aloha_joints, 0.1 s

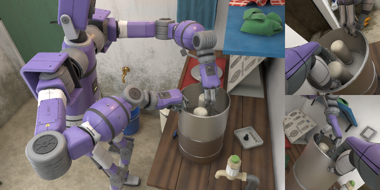R joints 107 68 -98 137 -148 43 -115, 453 -115 294, 37 21 -91, 78 46 42, 0, tips 15 39 124, 24 53 125, 6 53 125, -10 43 56. L joints 95 23 -71 80 89 -68 -18, 540 -21 276, 0 0 -100, -34 94 0, 53, tips 15 -13 124, 24 -81 126, 7 -80 126, -10 -40 65. Torso joints 503. Base. Camera 538 -721 921, -26 70 -66, 96 25 -12
[1.664, 0.409, -1.236, 1.391, 1.546, -1.180, -0.311, 0.55, 0.015, -0.013, 0.124, 0.024, -0.081, 0.126, 0.007, -0.080, 0.126, -0.010, -0.040, 0.065, 1.867, 1.194, -1.715, 2.384, -2.584, 0.751, -2.012, 0.00, 0.015, 0.039, 0.124, 0.024, 0.053, 0.125, 0.006, 0.053, 0.125, -0.010, 0.043, 0.056, 0.503, 0.000, 0.000, 0.000]

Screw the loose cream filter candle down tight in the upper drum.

[1.660, 0.417, -1.224, 1.400, 1.554, -1.172, -0.324, 0.55, 0.015, -0.012, 0.124, 0.024, -0.081, 0.126, 0.007, -0.080, 0.126, -0.010, -0.040, 0.065, 1.866, 1.193, -1.713, 2.384, -2.587, 0.752, -2.009, 0.01, 0.016, 0.047, 0.121, 0.023, 0.050, 0.124, 0.006, 0.049, 0.123, -0.010, 0.043, 0.056, 0.503, 0.000, 0.000, 0.000]
